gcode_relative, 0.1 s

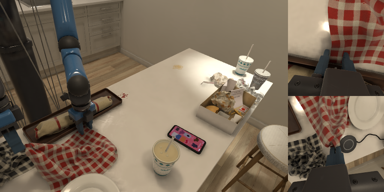R 601 -228 1082, 29 0 -96, 96 -2 29, 2. L 546 9 934, 0 -1 -100, 8 -100 1, 34. Base. Camera 1054 -239 1560, -50 60 -63, 72 69 9

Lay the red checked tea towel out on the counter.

T1 G91 G1 X0.0 Y0.0 Z0.0 A0.0 B0.0 C0.0 S3.5
T2 G91 G1 X0.0 Y0.0 Z-1.3 A0.0 B0.0 C0.0 S43.5
